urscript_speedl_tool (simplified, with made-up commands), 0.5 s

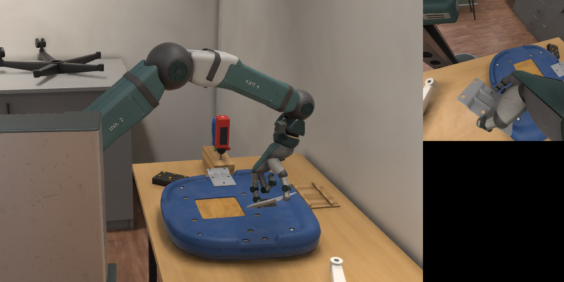R 161 585 1211, 16 81 -56, -72 49 50, 46, tips 15 6 124, 15 88 125, 6 45 62. Base. Camera 787, 1 34 94, 100 -3 0

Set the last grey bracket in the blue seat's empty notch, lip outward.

speedl(in_tool([-0.008, 0.055, -0.012, -0.08, -0.18, -0.64]), a=5)
rq_move(174)
set_thumb([0.000, 0.000, 0.000])
set_index([0.000, 0.000, 0.000])
set_middle([0.000, 0.000, 0.000])
set_base([0.000, 0.000, 0.000])
